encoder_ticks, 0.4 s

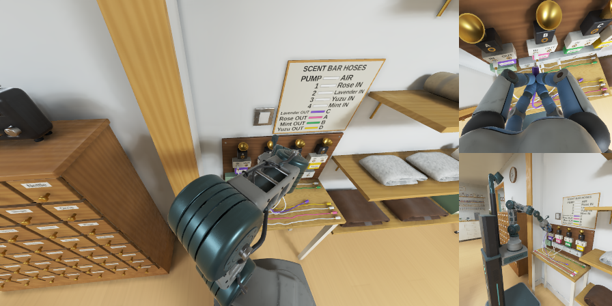R joints -65 117 -10 127 -26 29 116, 473 -64 312, 61 -14 -78, -69 -57 -44, 5, tips 0 -14 157, 15 0 157, 0 11 158, -8 0 158. Torso joints 550. Base. Camera 24 154 810, 75 -8 -66, -11 -99 0
1303,3378,1930,3488,1749,2374,3371,5,0,-14,157,15,0,157,0,11,158,-8,0,158,550,0,0,2048

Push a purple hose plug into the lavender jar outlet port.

1312,3285,2022,3479,1756,2432,3323,0,0,8,144,-17,0,135,0,-24,132,25,0,133,550,0,0,2048
